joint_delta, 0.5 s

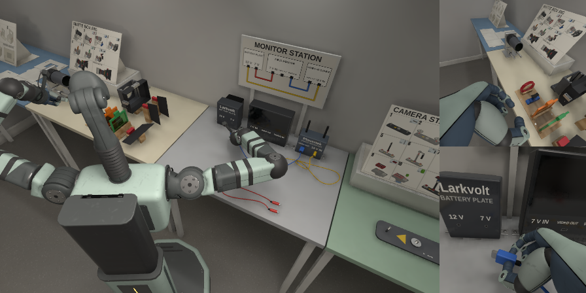R joints 135 84 34 115 35 31 -4, 525 -400 45, 52 42 -75, 58 -81 -6, 3, tips 14 27 91, 17 46 92, 5 38 53, -9 37 47. L joints 170 64 50 110 79 -13 29, 472 332 315, 44 -60 -67, -54 -77 33, 11, tips 15 -23 91, 15 -56 92, 5 -37 62, -8 -33 56. Torso joints 623. Base. Camera -449 -289 955, 70 -3 -71, -3 -100 1

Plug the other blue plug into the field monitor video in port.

R562595547457638388619497t501511495i501490494m500500500r500500500 L499499500499500500500501t500500500i500500500m500501500r500500500 B500500500
